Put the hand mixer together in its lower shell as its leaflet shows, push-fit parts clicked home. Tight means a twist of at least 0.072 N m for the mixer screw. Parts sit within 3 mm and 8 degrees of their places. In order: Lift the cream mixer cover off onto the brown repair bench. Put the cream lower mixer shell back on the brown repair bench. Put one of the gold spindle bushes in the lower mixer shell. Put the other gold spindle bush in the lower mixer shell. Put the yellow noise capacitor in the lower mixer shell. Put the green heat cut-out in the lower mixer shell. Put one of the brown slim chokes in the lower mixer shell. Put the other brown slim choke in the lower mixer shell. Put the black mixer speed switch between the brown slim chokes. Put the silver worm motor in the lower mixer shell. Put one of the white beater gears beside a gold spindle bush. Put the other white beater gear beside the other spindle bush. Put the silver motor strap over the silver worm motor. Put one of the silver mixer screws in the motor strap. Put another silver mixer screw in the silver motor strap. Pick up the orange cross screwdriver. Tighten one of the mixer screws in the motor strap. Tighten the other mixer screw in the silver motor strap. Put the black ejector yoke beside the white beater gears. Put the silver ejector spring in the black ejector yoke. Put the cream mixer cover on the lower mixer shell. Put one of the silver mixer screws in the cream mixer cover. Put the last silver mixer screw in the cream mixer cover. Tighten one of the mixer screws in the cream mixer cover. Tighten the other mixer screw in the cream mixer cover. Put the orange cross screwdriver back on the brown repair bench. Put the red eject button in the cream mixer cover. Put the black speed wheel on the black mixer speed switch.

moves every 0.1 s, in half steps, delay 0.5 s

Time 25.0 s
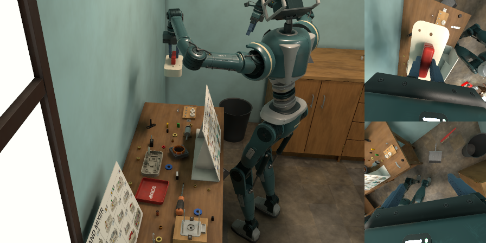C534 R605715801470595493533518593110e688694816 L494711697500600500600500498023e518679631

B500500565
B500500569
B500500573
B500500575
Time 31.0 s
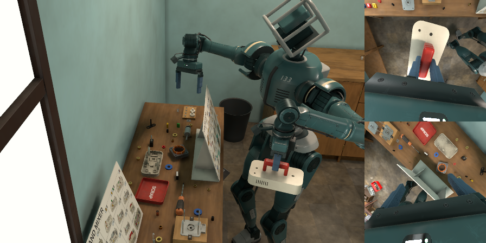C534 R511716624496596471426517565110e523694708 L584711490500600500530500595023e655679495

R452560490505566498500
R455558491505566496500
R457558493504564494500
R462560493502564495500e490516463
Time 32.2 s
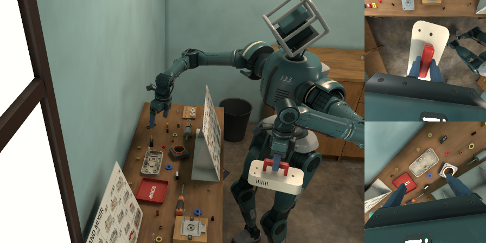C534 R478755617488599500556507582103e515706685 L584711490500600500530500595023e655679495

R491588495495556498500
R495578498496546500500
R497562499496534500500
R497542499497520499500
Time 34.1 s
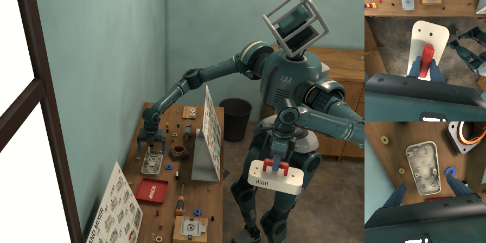C534 R470798614500600500600500492103e519725668 L584711490500600500530500595023e655679495

R500536500
R500530500
R500526500
R500522500
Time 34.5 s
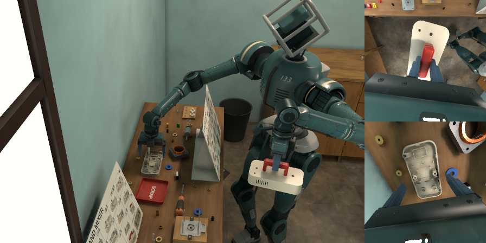C534 R470803614501600500600500490103e519727667 L584711490500600500530500595023e655679495

R500518500
R500512500
R500506500499500503473
hold
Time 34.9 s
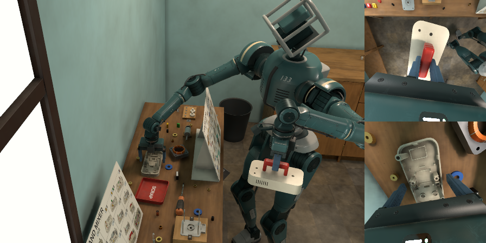C534 R470811614501600501600499490103e521730662 L584711490500600500530500595023e655679495

R498500501500502500500
hold
hold
hold
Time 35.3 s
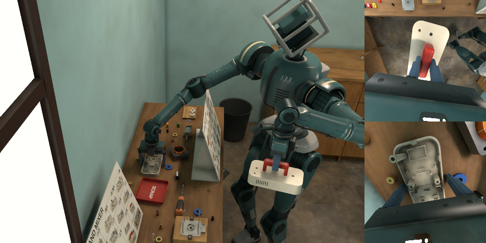C534 R470815614500600500600500490103e522732660 L584711490500600500530500595023e655679495

hold
hold
R500486500
R500468500
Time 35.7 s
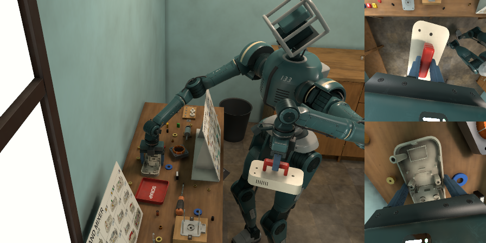C534 R470815614500600500599500489087e522732660 L584711490500600500530500595023e655679495

R500446500
R501430508
R504426538
R508434573
R510452603
R511470615
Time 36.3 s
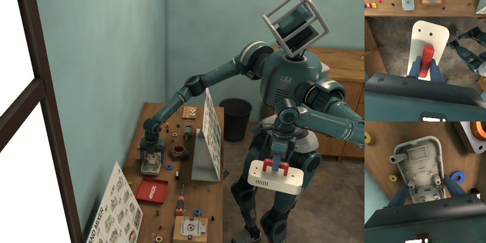C534 R470810614500600500599500489087e521730662 L584711490500600500530500595023e655679495

R512484621500498496500
R513490623
R511492624
R511496624
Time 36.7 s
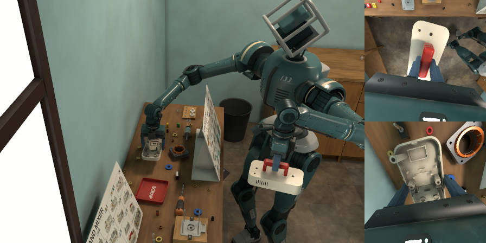C534 R471795625499600500599501490087e519724678 L584711490500600500530500595023e655679495

R511498624
R513500623
R512502621
R510502622499498498500
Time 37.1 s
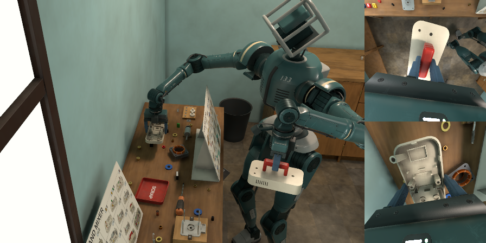C534 R473791652500600500600500491087e523719701 L584711490500600500530500595023e655679495

R511506624
R511510624
R512516621
R510522618
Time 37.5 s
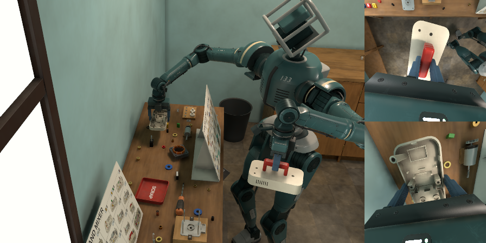C534 R476791680500600500600500491087e533712718 L584711490500600500530500595023e655679495

R510538607
R508554588
R506562554
R503562521503498501500
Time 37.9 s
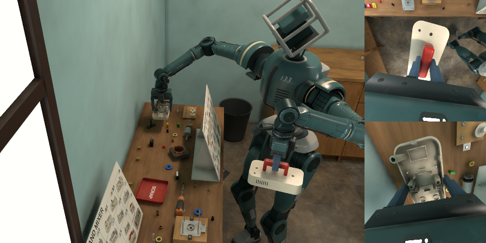C534 R478793707500600500600500492087e541707728 L584711490500600500530500595023e655679495

R500546504
R500528500
R500512500
R500506500
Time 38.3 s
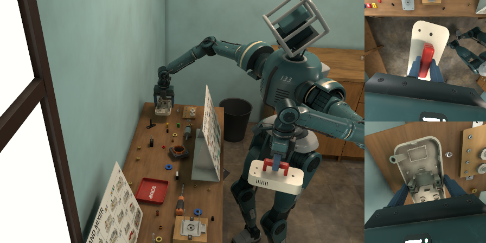C534 R480803728500600500600500492087e543707730 L584711490500600500530500595023e655679495

hold
hold
hold
hold
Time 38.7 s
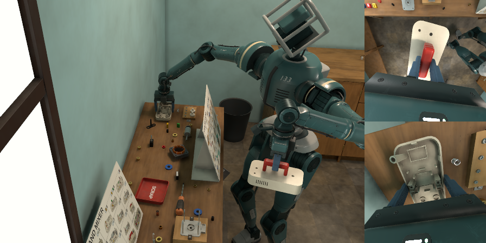C534 R480812730500600500600500492087e541713727 L584711490500600500530500595023e655679495

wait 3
R502502499
R502506499498500501500
R500508500
R500508500
R500508500
R500506500
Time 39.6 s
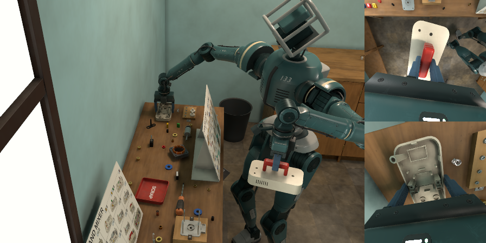C534 R480812730500600501600500492087e541714726 L584711490500600500530500595023e655679495

R500498500
hold
hold
hold
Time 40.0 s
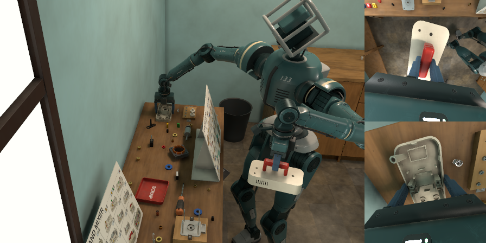C534 R480814730500600500600500492087e541715726 L584711490500600500530500595023e655679495

hold
hold
R500500500500500500510
R500500500500500500505
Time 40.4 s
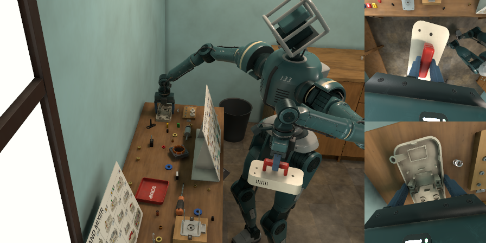C534 R480814730500600500600500492087e541715726 L584711490500600500530500595023e655679495

hold
hold
hold
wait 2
R500488500
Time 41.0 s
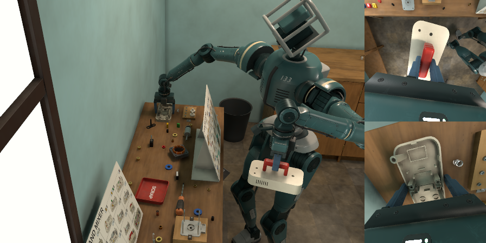C534 R480814730500600500600500492092e541715726 L584711490500600500530500595023e655679495

R500472500
R500454500
R501440497
R493430475
R486430447
R481442421
R476456406
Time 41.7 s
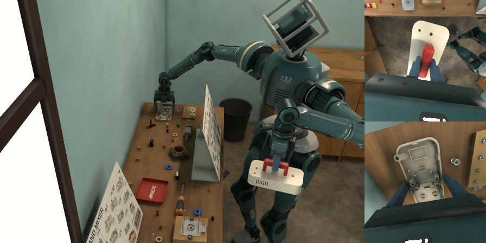C534 R480810730500600500600500492092e541713727 L584711490500600500530500595023e655679495

R475468398
R475474393
R472476392
R473480394
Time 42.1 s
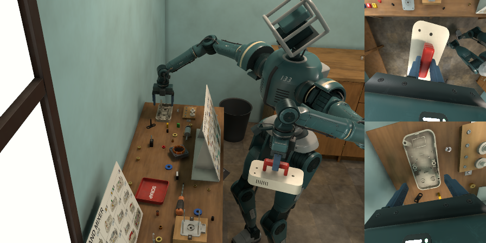C534 R478795721499600500600501492092e544705731 L584711490500600500530500595023e655679495

R475484393
R475486393
R475492404
R479500417
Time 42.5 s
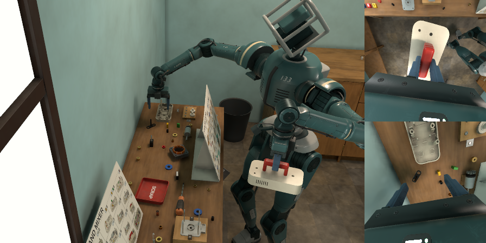C534 R472787698500600500600500492092e539708726 L584711490500600500530500595023e655679495

R486510443
R493516468
R498512486
hold
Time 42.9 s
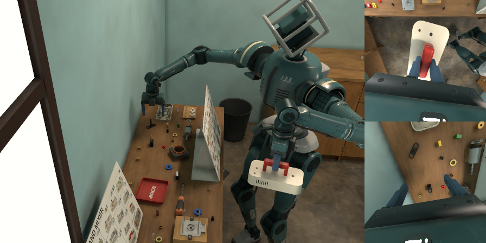C534 R467784675500600500600500492092e530713715 L584711490500600500530500595023e655679495

hold
hold
B500500495
B500500486
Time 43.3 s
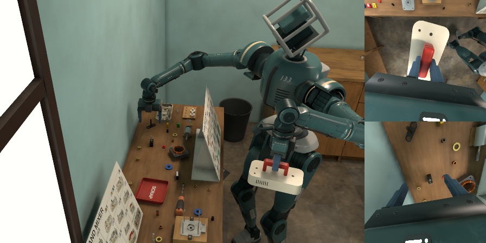C534 R464786664501600500600499492092e525717706 L584711490500600500530500595023e655679495

B500501475
B500501465
B500501456
B500501448
B500502440
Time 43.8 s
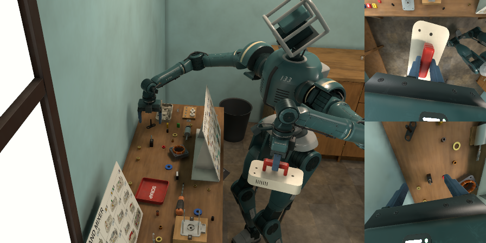C534 R465786664500600500600500492092e526717706 L583711490500600500531500595023e654679495

B500502433
B500502429
B500502426
B500502423
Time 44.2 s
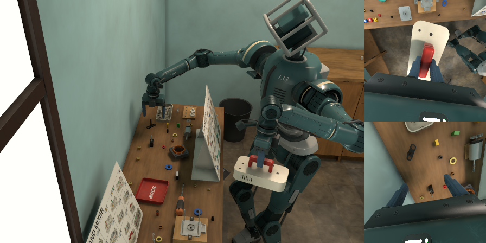C534 R470786681500600500598500482092e534717716 L570711496500600500540500592023e641679492

B500502422
B500502423
B500502426
B500502430
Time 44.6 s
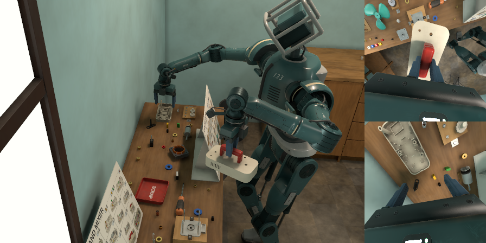C534 R484786711500600500593500462092e555717732 L545711510500600500558500582023e614679492

R500500500 B500502435
B500502441
B500502449
B500501457
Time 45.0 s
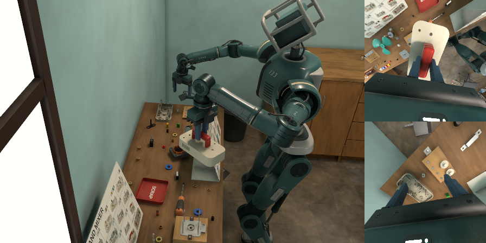C534 R509786743500600499581500441092e583717746 L520711533500600500576500565023e583679499

B500501466
B500501477
B500500488
hold
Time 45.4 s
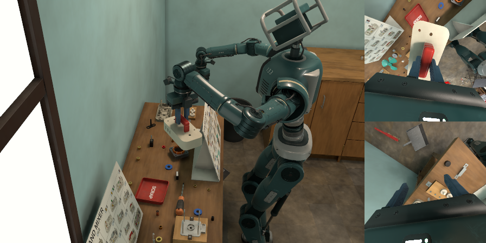C534 R536786764500600499567500426092e609717753 L504711556500600500587500549023e558679511

hold
hold
hold
hold
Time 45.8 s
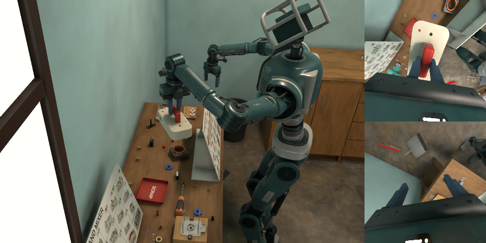C534 R552786773500600499559500419092e623717754 L497710570500600500592500539023e546679519

L494496511
L488496523500502500500
L479510536500504500500
L471530548500506500500
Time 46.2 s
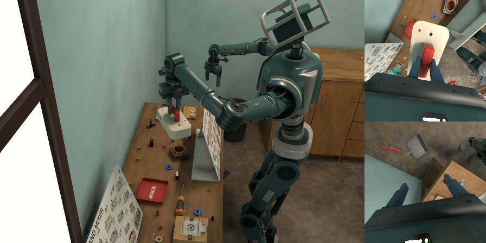C534 R553786774500600499558500419092e623717754 L497711570500600500592500538023e546679519

L465552559500510500500
L460568568500512500500
L460578568500514500500
L460584568501516502500
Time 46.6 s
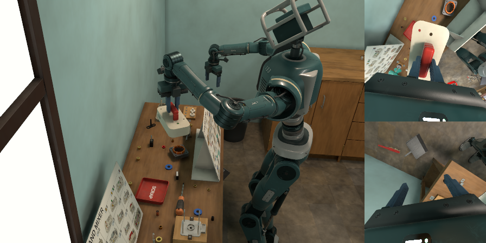C534 R553786774500600499558500419092e623717754 L495710574500600500593500537023e544678521

L461588565501516502500
L464590562500518500500e467524560
L465592559502518499500
L467596554501518502500
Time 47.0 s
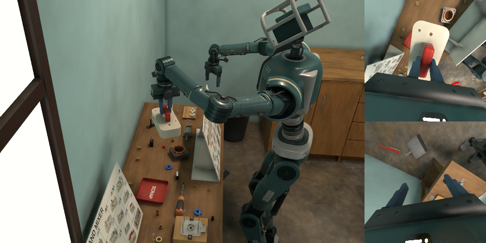C534 R553786774500600499558500419092e623717754 L487723587500600499595500530023e536679531

L471600548501518502500
L475604542501518502500
L480608533501516502500
L484610524500516500500
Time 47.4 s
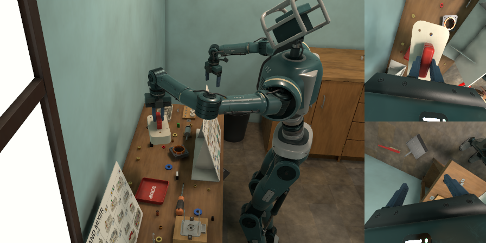C534 R553786774500600500558500419092e623717754 L478743601501600499599500517023e528685544

L490608517500514500500
L494602511501512502500
L497586503501508502500
L498566501500504500500
